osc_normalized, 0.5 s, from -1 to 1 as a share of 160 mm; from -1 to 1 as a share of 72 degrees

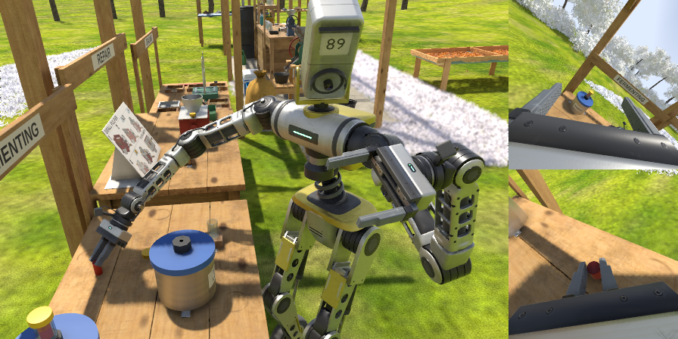R 666 -341 50, 75 16 -64, 20 -98 0, 23. L 407 399 518, 92 -39 -7, -33 -84 42, 110. Base. Camera 865 740 828, -55 -71 -44, -78 62 -3

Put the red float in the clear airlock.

[-0.119, 0.013, 0.239, 0.000, 0.001, 0.046, 0.63, 0.000, 0.000, 0.000, 0.000, 0.000, 0.000, -1.00, 0.000, 0.000, 0.000]
